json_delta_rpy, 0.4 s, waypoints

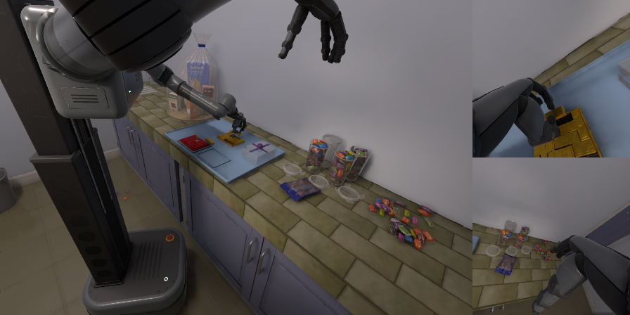R 567 -205 1291, 1 0 -100, 100 0 1, 96, tips 17 -11 123, 29 104 124, 6 105 125, -18 105 121. L 552 369 806, -2 1 -100, -72 -69 1, 4, tips 17 -30 108, 25 -57 109, 6 -45 63, -14 -43 57. Base. Camera 304 -714 1345, 19 82 -54, 98 -17 8

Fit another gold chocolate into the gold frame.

{"right": {"position": {"x": 0.0, "y": 0.1, "z": 0.0}, "thumb": {"thumb_x": 0.1, "thumb_y": -0.3, "thumb_z": 0.8}, "index": {"index_x": 0.0, "index_y": -0.2, "index_z": 0.0}, "middle": {"middle_x": 0.0, "middle_y": -0.5, "middle_z": 0.5}, "ring": {"ring_x": -0.2, "ring_y": 0.0, "ring_z": 0.0}}, "left": {"position": {"x": 0.4, "y": -1.1, "z": -9.0}, "grip": 0.00, "thumb": {"thumb_x": 1.2, "thumb_y": -8.3, "thumb_z": -3.6}, "index": {"index_x": -1.0, "index_y": 7.3, "index_z": -4.4}, "middle": {"middle_x": 0.0, "middle_y": -0.1, "middle_z": 0.0}, "ring": {"ring_x": 0.2, "ring_y": 0.8, "ring_z": 0.6}}, "base": {"forward": 0.1, "left": 0.0, "turn_left": 0.0}}
